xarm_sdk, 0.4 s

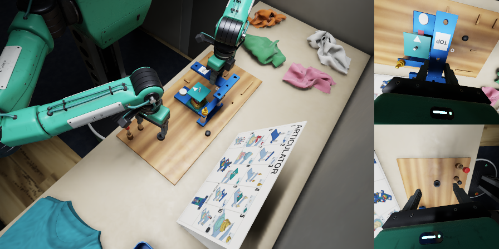R 523 -250 951, 0 0 -100, -99 -17 0, 83. L 562 63 959, -1 1 -100, -1 100 1, 39. Base. Camera 805 -487 1612, -26 42 -87, 77 63 7
right.set_servo_cartesian([523.3, -249.5, 950.7, -179.7, -0.2, -80.2])
right.set_gripper_position(640)
left.set_servo_cartesian([561.6, 62.6, 958.9, 179.5, -0.3, -179.6])
left.set_gripper_position(305)
base.move(0.0, 0.0, 0.0)

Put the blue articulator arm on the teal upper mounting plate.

right.set_servo_cartesian([523.2, -249.7, 951.1, -179.7, -0.2, -80.2])
left.set_servo_cartesian([551.9, 6.1, 958.0, 179.5, 0.1, -179.6])
left.set_gripper_position(227)
